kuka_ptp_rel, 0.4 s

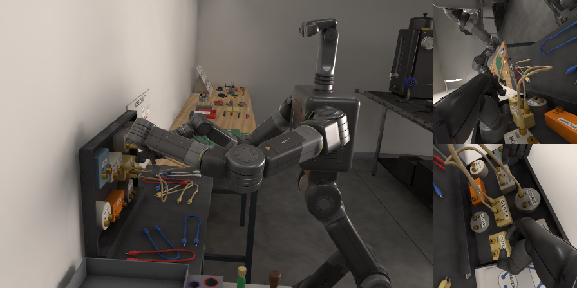R joints 38 17 -34 103 16 -61 -11, 589 -68 1010, 59 -11 -80, 61 71 35, 13, tips 17 27 107, 17 67 108, 6 44 74, -10 40 66, -21 39 60. L joints 75 40 -64 69 126 -75 -133, 576 143 1076, 55 -54 -63, 72 70 3, 9, tips 18 -29 106, 18 -64 108, 7 -43 74, -10 -40 66, -22 -39 60. Torso joints 352. Base. Camera 326 1339 1513, 2 -96 -29, -100 -3 4

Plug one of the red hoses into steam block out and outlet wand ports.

R: PTP_REL {A1 -0.84, A2 -3.20, A3 3.22, A4 -0.37, A5 -9.50, A6 -10.09, A7 9.85}
L: PTP_REL {A1 -0.53, A2 2.77, A3 -0.82, A4 5.68, A5 -1.45, A6 5.46, A7 5.92}
L: GRIP(9.2)
